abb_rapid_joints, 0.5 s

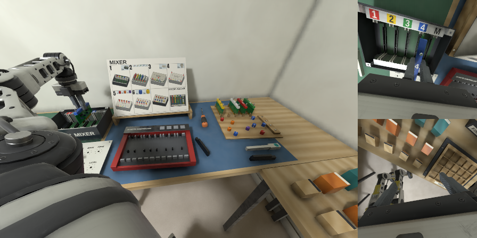R joints 30 101 -8 118 -71 105 -153, 295 -406 248, 0 0 -100, 0 -100 0, 110. L joints 69 97 -67 42 -90 96 -6, 183 756 142, -4 -4 -100, 74 -67 0, 14. Torso joints 388. Base. Head 40 37. Camera 106 56 455, 61 51 -61, 64 -77 0
T_ROB_R: MoveAbsJ [30.2,101.1,-8.4,118.1,-70.5,104.6,-153.1], vmax, fine, tool0;
T_ROB_R: g_MoveTo 110.0;
T_ROB_L: MoveAbsJ [68.9,96.6,-66.9,42.2,-90.4,96.3,-6.0], vmax, fine, tool0;
T_ROB_L: g_MoveTo 14.1;
Set_torso [387.7];
Set_base [0.0,0.0,0.0];
Set_head [40.0,37.2];

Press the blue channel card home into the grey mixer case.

T_ROB_R: MoveAbsJ [30.4,101.1,-8.6,118.1,-70.5,104.5,-153.1], vmax, fine, tool0;
T_ROB_L: MoveAbsJ [68.1,97.3,-69.7,43.0,-87.3,93.7,-5.8], vmax, fine, tool0;
T_ROB_L: g_MoveTo 0.3;
Set_base [0.1,0.0,0.0];
